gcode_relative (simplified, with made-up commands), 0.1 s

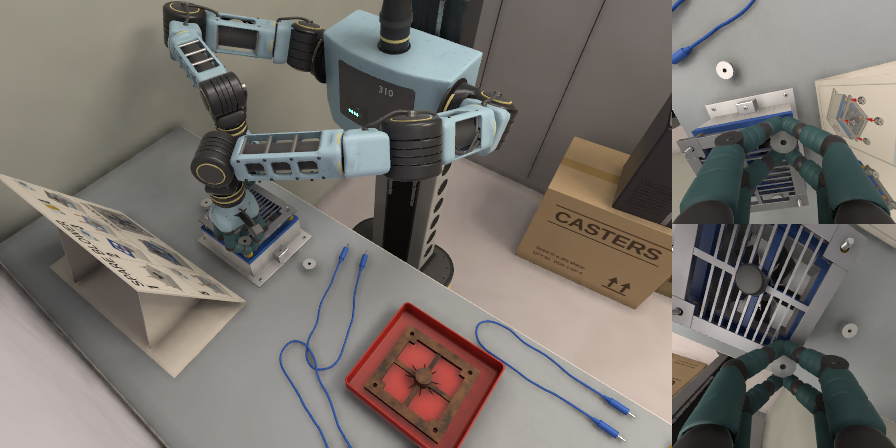R 393 -146 109, 0 0 -100, 45 -89 0, 0, tips 19 -3 130, 19 4 130, -19 2 130, -19 -5 129. L 515 -22 110, 0 0 -100, 98 -20 -1, 0, tips 19 4 130, 19 -8 131, -19 -5 130, -19 6 130. Base. Camera 786 460 806, -47 -41 -78, -63 78 -3

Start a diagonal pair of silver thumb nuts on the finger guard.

T1 G91 G1 X0.0 Y0.0 Z0.0 A0.0 B0.1 C-12.9 S0.1
T2 G91 G1 X0.0 Y0.0 Z0.0 A-0.3 B-0.2 C-12.9 S0.0
